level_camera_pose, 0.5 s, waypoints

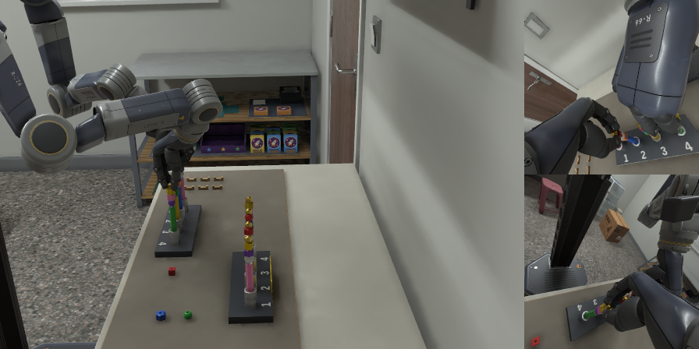R -217 525 1191, 0 100 0, -69 0 72, 8, tips 15 35 125, 24 58 126, 6 59 125, -10 41 66, -21 39 59. L -221 525 1301, 0 100 0, -97 0 -25, 9, tips 15 -34 125, 24 -57 126, 6 -59 126, -10 -40 66, -21 -39 59. Base. Camera 1462, -1 39 92, 100 3 0
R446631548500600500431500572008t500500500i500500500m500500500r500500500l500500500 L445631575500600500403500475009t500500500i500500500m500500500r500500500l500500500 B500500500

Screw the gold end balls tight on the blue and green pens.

R445631547500600500483500599000t500509498i499493499m500496500r500500499 L445631575500600500406500534000t501484495i499507498m500508497r500500497l501500497
